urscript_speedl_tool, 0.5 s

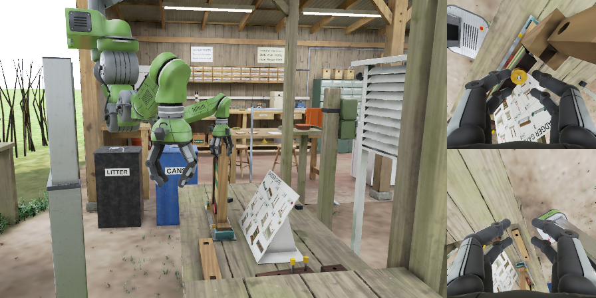R -120 227 837, 1 100 1, -99 1 16, 34, tips 19 -25 147, 18 25 147, -18 24 146, -18 -25 147. L -6 338 1720, 0 100 0, 74 0 67, 34, tips 18 25 147, 18 -25 147, -18 -25 146, -18 25 147. Base. Camera 1364, 0 18 98, 100 -1 0

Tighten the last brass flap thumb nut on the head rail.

speedl(in_tool([0.000, 0.000, 0.000, 0.00, 0.00, 0.00]), a=5) # right
rq_move(186) # right
set_thumb([0.000, 0.000, 0.000]) # right
set_index([0.000, 0.000, 0.000]) # right
set_middle([0.000, 0.000, 0.000]) # right
set_ring([0.000, 0.000, 0.000]) # right
speedl(in_tool([-0.006, -0.008, 0.000, 0.00, 0.00, 0.00]), a=5) # left
rq_move(196) # left
set_thumb([0.000, 0.000, 0.000]) # left
set_index([0.000, 0.002, -0.003]) # left
set_middle([0.000, 0.000, 0.000]) # left
set_ring([0.000, 0.000, 0.000]) # left
set_base([0.000, 0.000, 0.000])
